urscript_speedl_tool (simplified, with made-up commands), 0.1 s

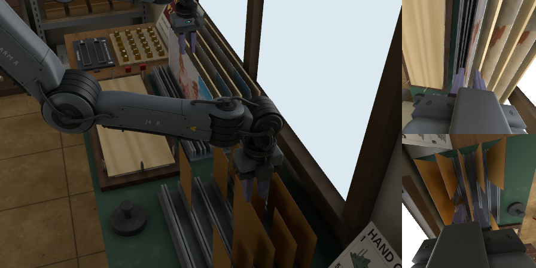R 120 775 736, 0 100 0, -95 0 -30, 24. L -44 774 1380, 0 100 0, 95 0 32, 24. Base. Camera 1021, 0 64 77, 100 0 0

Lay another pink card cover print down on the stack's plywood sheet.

right: speedl(in_tool([0.004, -0.008, 0.052, 0.00, 0.00, 0.00]), a=5)
right: rq_move(191)
left: speedl(in_tool([-0.001, 0.002, 0.050, 0.00, 0.00, 0.00]), a=5)
left: rq_move(191)
set_base([0.000, 0.000, 0.00])
